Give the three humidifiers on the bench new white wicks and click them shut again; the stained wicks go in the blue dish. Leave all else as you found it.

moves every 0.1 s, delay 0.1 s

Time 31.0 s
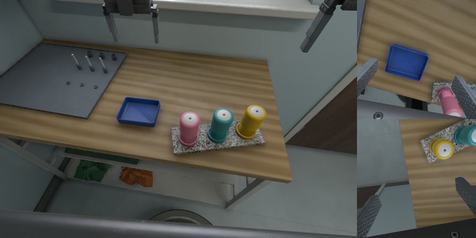C554 R579546334500600500400500506110e609473277 L467565374500600500600500494110e434489319

hold
B498500495
B494500482
B488500465
R502499497 L503498498 B483501449
R503499496 B479501437
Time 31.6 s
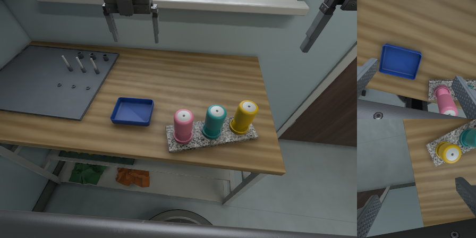C554 R579547333500600500400500506110e610473277 L467565374500600500600500494110e434489319

B477501433
R501500499 L500500499 B477501433
B478501437
B481501445
B486501458
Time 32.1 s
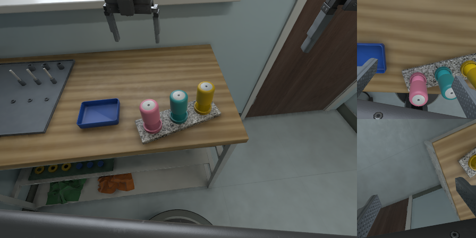C554 R579546333500600500400500506110e609473281 L467565374500600500600500494110e432489319

R499500501 B492500475
L498501502
R496500503 L496501502
hold
R499500500 L499500500
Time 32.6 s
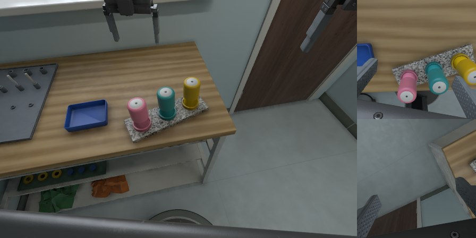C554 R579546333500600500400500506110e610473277 L467565374500600500600500494110e434489319

hold
hold
hold
hold
hold
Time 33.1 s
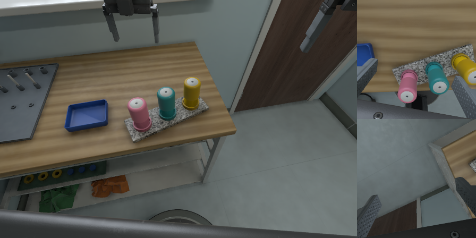C554 R579547334500600500400500506110e609473277 L467565374500600500600500494110e434489319

hold
hold
R500497500 L500497500
R500492500e500492500 L500493500e500492500
R500486500e501485500 L500486500e499485500
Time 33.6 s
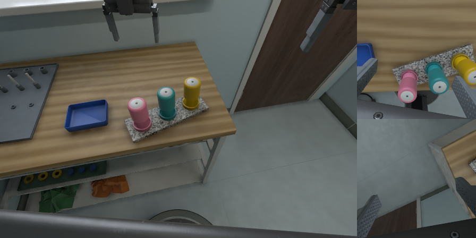C554 R579546334500600500400500506110e609473277 L467564374500600500600500494110e434489319

R500480499e501480501 L500479500e499480500
R500476499e499478500 L500475499e501478499
R500473500e498476499 L500473500e502476498
R500474500e498476499 L499475500e501477499
R500477500e499477500 L500477500e500478500
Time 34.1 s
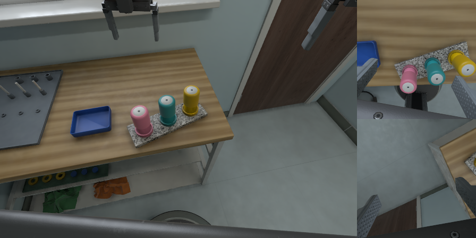C554 R579545334500600500400500506110e609474277 L467563374500600500600500494110e434490319

R500478500e500478500 L500478500e500478500
R500479500e500479500 L500478500e500478500
R500478500e500479500 L500478500e500478500
R500478500e500478500 L500478500e500478500
R499478500e500478500 L500479500e500478500
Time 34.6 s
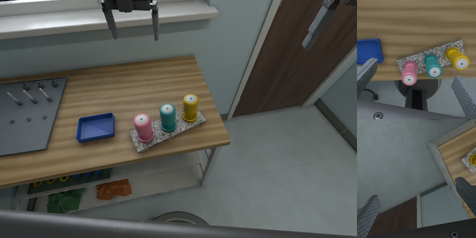C554 R579545334500600500400500506110e609473277 L467563374500600500600500494110e434490319

R499479499e501479500 L500479499e499479500
R500479499e501479500 L500479499e500479500
R500478500e500478500 L500478500e500478500
R500478500e500478500 L500478500e500478500
R500480500e501479501 L500480500e499479501
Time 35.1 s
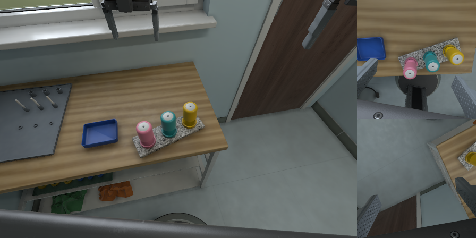C554 R579545334500600500400500506110e609472277 L467563374500600500600500494110e434488319

R500484500e503480502 L500484500e498481502
R500490500e503486502 L500490500e498487502
hold
hold
hold
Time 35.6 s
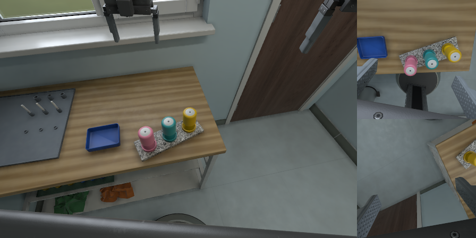C554 R579547334500600500400500506110e610473278 L467565374500600500600500494110e434490320

hold
hold
R500503501500497500500 L500500499500501500500
R500510502500492500496 L500502500500502501497
R500520505500485501500 L499506500500504502500
R500529507500478501492 L499509501501506503497
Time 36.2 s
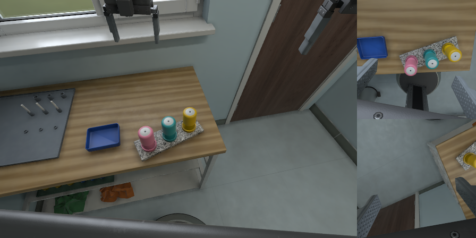C554 R579549334500600500400500501110e610474279 L467565374500600500600500493107e434490320

R499541508500470502500e514523519 L500513500501509503500
R497549507500464503495e517530522 L499515500501510504496
R494554505501461504500e520537523 L499516499501511504500
R490555502502460505496e519539522 L498516499501512503497
R486554498503460506500e519542521 L497516499500512503500
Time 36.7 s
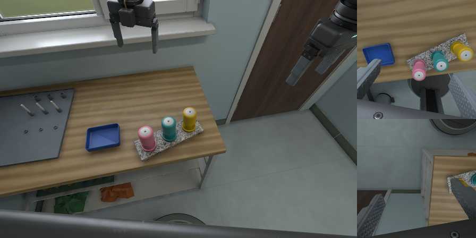C554 R577570337496600499414496449097e617487288 L466572374494600502597507478100e435491321

R483552496504460507496e514539519 L496516498500512502497
R480551493505460507500 L496516498500512502500
R477549490506460508497 L496516498500512501500
R473547487506461509500 L495517498500512501500e489511507
R471545484507461510496 L495517497500512500495e484514508
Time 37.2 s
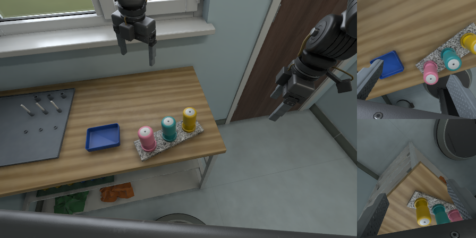C554 R568598335485599499471495405086e623506298 L465581374490599504590510457094e434494322

R468543481509461511500 L495517496500512499500
R465541478511461512497 L495517496500512499497
R462537475512463513500e502534511 L496516495500513499500e484510504
R460534472513463514496e500536510 L495517494500513498497e480513505
R458529470515465515500e500538509 L495517494501513497500e479512504
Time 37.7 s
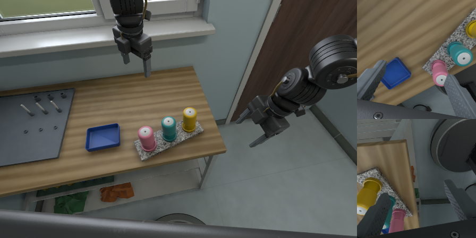C554 R551620325466594498538512408079e624524305 L462590372492600506578510438086e426499325

R456526469516466516496 L494517494501513497500
R454522467519467516500 L494517493501513496500
R454518467521469517500 L495517491501513496497
R452513466523470518500 L495518489502514495500
R451508467525472518500e493552500 L495518489502514494500
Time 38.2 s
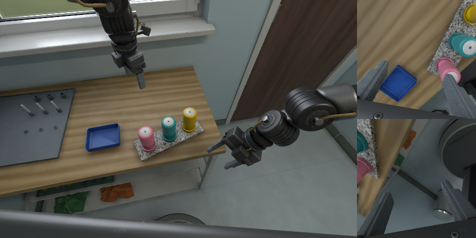C554 R526634307441580498574554460071e623551309 L460600368501600509560507420080e413506326

R450504470529475517500e491556497 L494518487502514493500
R451501474531478517500e491559492 L493518485503514493500
R451499480534482515500 L492518482504513492500
R453497488536486514500 L492518479504512491500
R455497499539489511500 L491518476504511489500e454527487
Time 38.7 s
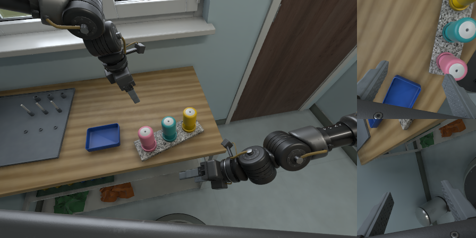C554 R504635294421561506561577519071e618575307 L457608361514598512541505409080e400511324

R458499511541493508500 L491518473503510488500e452531484
R463503525542498504500 L490517470503508488500e453530480
R469505536542503501500e473554469 L490515468502505489500
R479508546540507498500e472546472 L492513467501503489500
R488509550537510495500e472537476 L493511467500501489500
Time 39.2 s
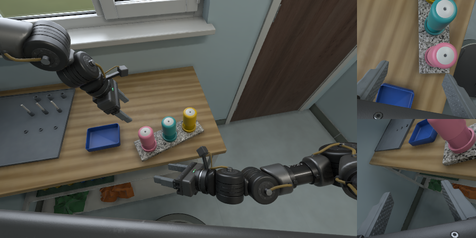C554 R482636303414537536550543575071e604610291 L452618345537592514527504404080e373527313

R496509547531511493500e476527481 L495509471500500491500
R500508540526510493500e480520486 L496506477499499493500
R503505528518508495500e486513491 L498503484499499495500
R504503517511505497500 L500501490
R502501509505503498500 L500501495500500499500
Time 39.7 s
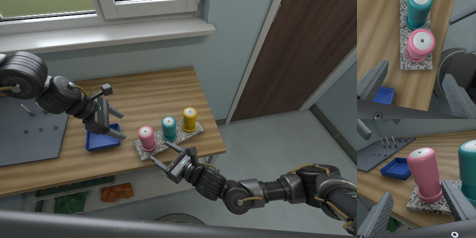C554 R481640322425523561564504577071e596618285 L450621334548586514527500404080e364534305

hold
hold
R500500500
hold
R499502501 L503501501
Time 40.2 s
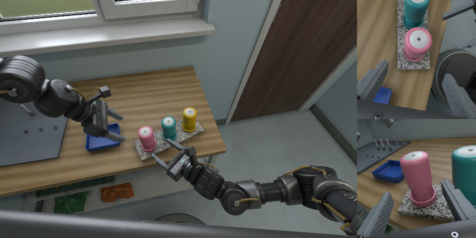C554 R481641324427522564566500575071e595619284 L450621332549586514527500404080e362534304

R496507504 L507505502
R491515509 L513512505
R485525515 L520520508
R481528518 L527529509
R479524520 L530535510500501499500
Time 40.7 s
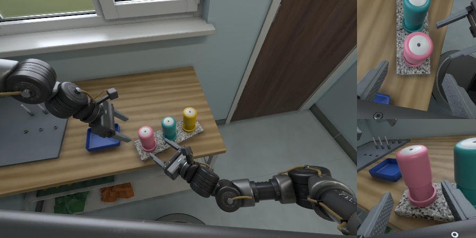C554 R477647328427522564566500575071e591621285 L455626334549586514527500404080e367537309

R479516520 L528536508
R478510521 L522532506500500500500e526522519
R480506518 L515525504
R484504513 L510517503
R490503508 L506510501
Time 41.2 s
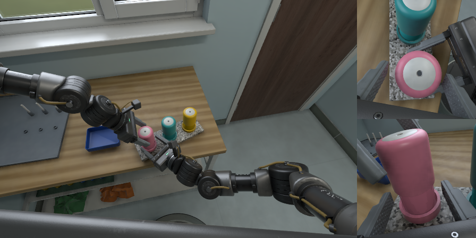C554 R466655338426522564566500575071e578622288 L467642338550586513527500404080e380549320

L503503500
hold
R500500500
R500500500 L500500500
R500500500500500500460 L500500500500500500460
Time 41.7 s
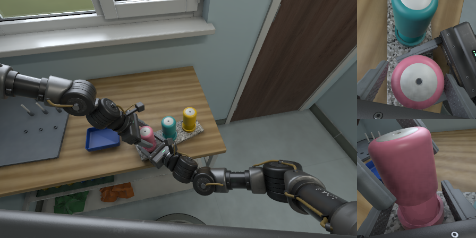C554 R464655340427522564566500575071e575622289 L469645339550586514527500404080e382551321

R500500500500500500460 L500500500500500500460
R500500500500500500460 L500500500500500500460
R500499499500500500460 L500500500500500500460
R500499500500500500460 L500500500500500500490
R500500499500500500490 L500500500500500500490
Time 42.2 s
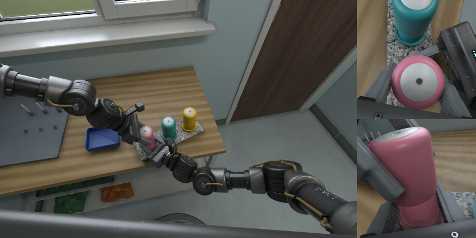C554 R464655340427522564566500575051e575621289 L469645338550586514527500404058e382551321

R500500499500500500490 L500499500500500500490
R500501499500500500490 L500496500
R500503499 L500491500
L500486500
L500485500
L500479501
L499471501e497477498
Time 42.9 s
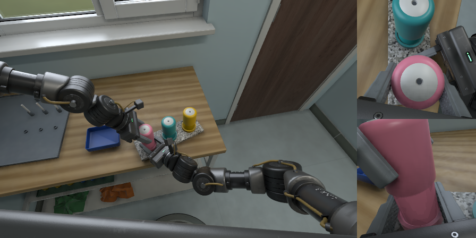C554 R464656340427522564566500575051e574622289 L469641339550586514527500404057e381548321

R500502499 L497462506e495470496
R500500499500500500517 L494461514e494471494
L488480527500499500500e495484495
L484506536500498500500e498500499
L483527538500497500500
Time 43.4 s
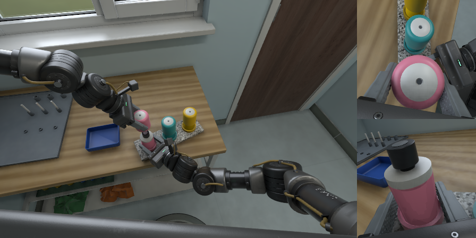C554 R464655340427522564566500575062e574622289 L466625344549586514527500404057e379536319

R500499501 L484537535
R501496500 L485542533500498500500
R501489500 L486543532501498500500
R502479498 L487544528501498500500
R503470498499501499494 L490542522501498500500e513527506
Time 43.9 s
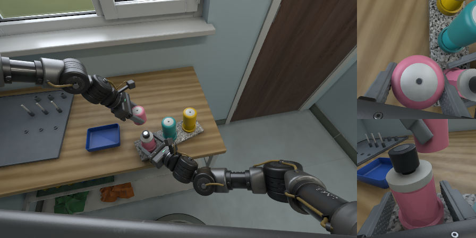C554 R464653340427522564566500575068e576621290 L457646364549586515531499405057e383552322

R504469499 L494536512e512522505
R502472499499500499491 L498528504
R501480499 L500520500
R500488499 L500513499
L500507499
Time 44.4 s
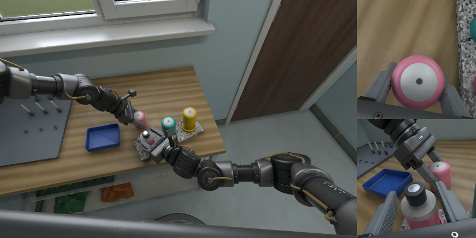C554 R465640339427524564566500575056e580617294 L455661369549585517532500405057e387560323

hold
hold
R501500500500500500460 L500500500500500500521
R500500500500500500460
R500500500500500500460
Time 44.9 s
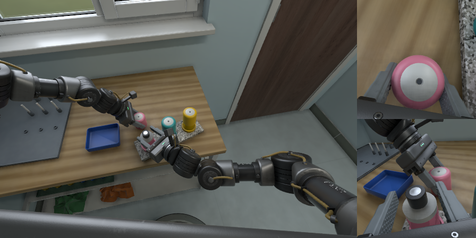C554 R465639339427524564566500575055e580617294 L455662369549586517532500405057e387560323

R500500500500500500460
R500500500500500500465
hold
R500499500 L500499499
R500494500 L500495499
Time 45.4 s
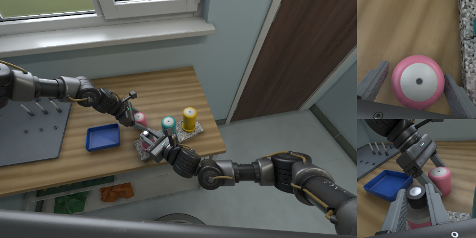C554 R465639339427524564566500575027e580617294 L455662368549585517532500405078e387560323

R501488499e502495506 L500488500
R502480498e503493508 L500475500
R505477496e507493506 L501464499500500500491
R517486484e517500495 L504458490
R530498473e527506482 L507458480500501500477
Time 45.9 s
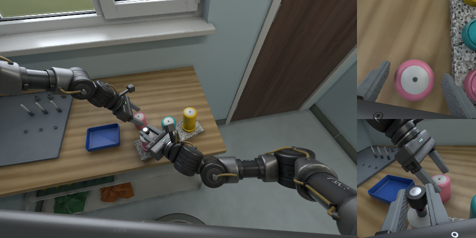C554 R468631336427524564566500575027e584614296 L456648367549585517532500405069e383551322

R535506468e531510475 L511462469500502500500
R532506471501500501500e529508475 L513467461499503500481
R523505479e521506481 L513473456499503500500
R514503488 L513476457500502500486
R506502495 L515488459500502500500
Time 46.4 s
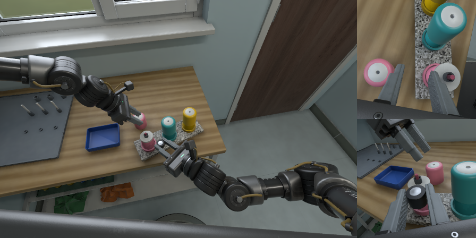C554 R482633324427523565566500575027e596618286 L462632348549586515529500404025e376541318

R502501498 L516502464499502500500e505502504
L515513479e508508506
L511518493e510513508
L505518500500501500500e507512504
L501512501
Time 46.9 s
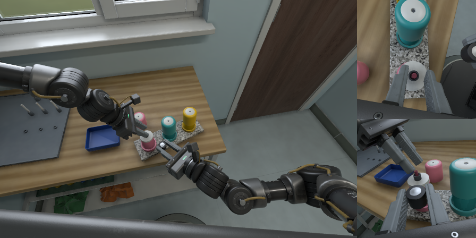C554 R483633324427523565566500575027e597618285 L468636338550586514527500404024e379543320

L499507500
L500502500
hold
hold
L500500500500500500483
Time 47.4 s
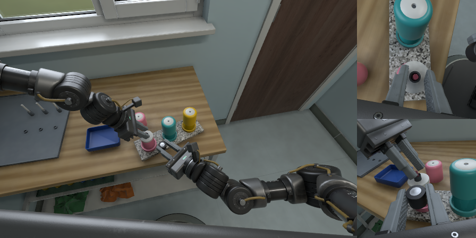C554 R483633324427523565566500575027e597618285 L468638338550586514527500404024e380546320

hold
hold
hold
hold
L500500500500500500497
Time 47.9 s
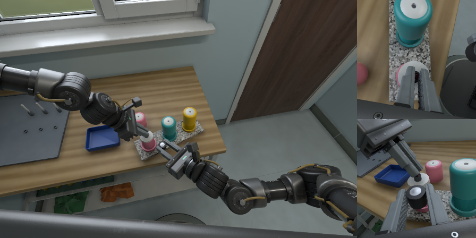C554 R483633324427523565566500575027e597618285 L468638338550586514527500404007e380546320

hold
hold
L500496500
L500490500
L501479500
L501467500
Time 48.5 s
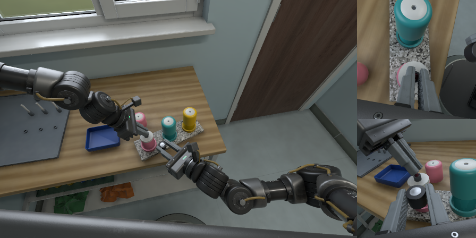C554 R483633324427523565566500575027e597618285 L468637338550586514527500404007e380545320

L500457500
L500454500e497465494
L495461501498497501500e497467493
L485478504496492504500
L475496506495488506500
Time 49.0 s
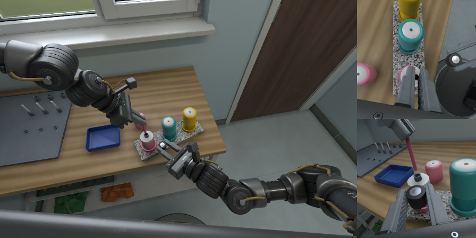C554 R483634324427523565566500575027e597618285 L466616339548586514530499404007e377528317

L469509508494485507500
L466515509493484507500
L466516509493484507500
L466517508493483508500
L467517507493483508500e497508499
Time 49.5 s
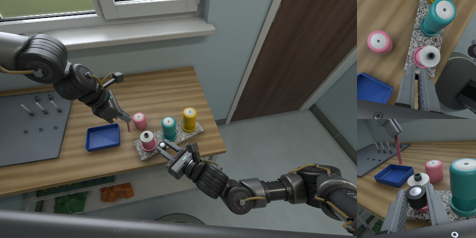C554 R483634324427523565566500575027e597618285 L452620342535592515552494415007e375528314

L467516507493484508500e497509499
L466516508493484508500e499506500
L466516508494484508500
L466516507494484508500
L466516507493483509500e499512502
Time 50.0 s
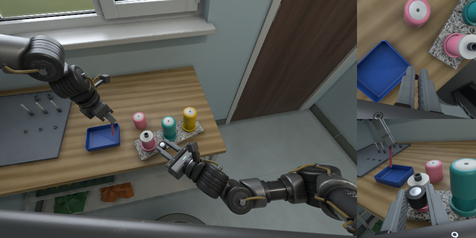C554 R483633324427523565566500575027e597618285 L434628346518598511575493434007e374531314

L467515507493483508500
L468517507493484508500
L470520506494485507500
L477525504495489506500
L489530502
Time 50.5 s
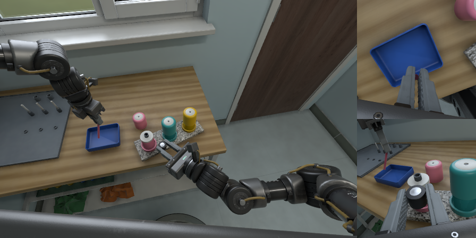C554 R483633324427523565566500575027e597618285 L416639350502600501592499462007e375539316

L497530501500499501500
L499523500
L500513500
hold
hold
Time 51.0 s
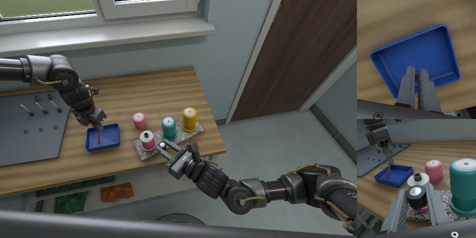C554 R483633324427523565566500575027e597618285 L414650350500600500593500464007e377545318

hold
hold
L500500500500500500523
hold
hold
hold
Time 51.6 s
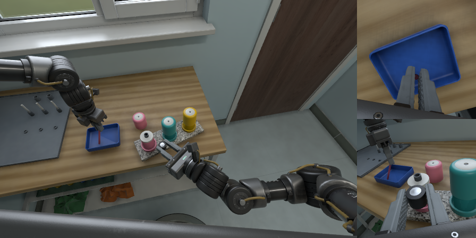C554 R483633324427523565566500575027e597618285 L414651350500600500593500464014e377545318

hold
hold
L500499500
L500493500
L499486500500499500500
L493479504502496500500
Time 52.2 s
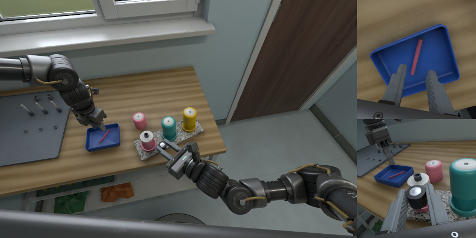C554 R483633324427523565566500575027e597618285 L414649350500600500593500464030e376545318

L486478508504493501500
L476484513506488502500
L469494516507485502500
L464499519509483501500
L465500519509483501500
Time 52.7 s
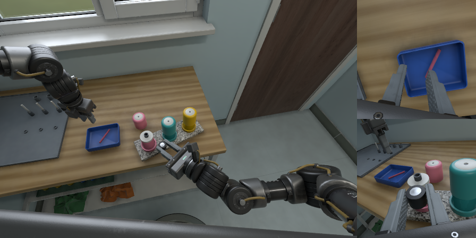C554 R483633324427523565566500575027e597618285 L401642357497599510599505485030e368541311

L465499520510482502500
L465498519510482502500
L465499519509482502500e492501491
L464499519509483502500e493501492
L464499519509483502500e494503493
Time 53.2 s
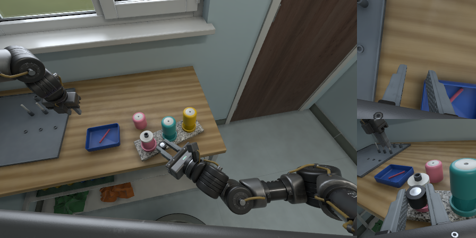C554 R483633324427523565566500575027e597618285 L383641367488596524598507518030e363543306

L464499518509482502500e495505494
L465498518510483502500e496504495
L464498519510483502500
L464498518509482502500
L464498518509482502500
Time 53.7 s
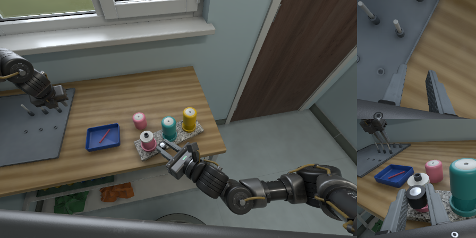C554 R483633324427523565566500575027e597618285 L366641376477592533589505546030e362545304

L466498517509484502500
L470499515508486502500e500510500
L478498511506489502500e501508501
L486499506504493501500
L494499503
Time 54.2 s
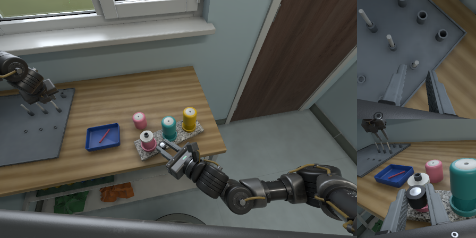C554 R483633324427523565566500575027e597618285 L351640383466586538574500567030e362549304

L498500500
hold
hold
L500500500500499500500
hold
hold
